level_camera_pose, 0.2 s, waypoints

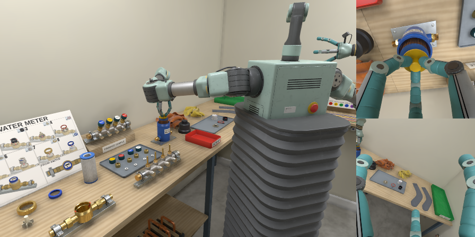R 776 32 1243, -82 7 57, 58 1 82, 142, tips 0 -82 147, 71 41 147, -71 41 147. L -91 402 1245, 0 100 0, -30 0 -95, 14, tips 0 15 145, 13 -7 146, -13 -8 145. Base. Camera 575, 0 33 95, 100 0 0
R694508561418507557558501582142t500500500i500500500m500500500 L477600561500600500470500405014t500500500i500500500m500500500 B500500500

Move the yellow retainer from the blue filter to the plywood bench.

L479592559500600500470500405000t500487493i482510489m516509490
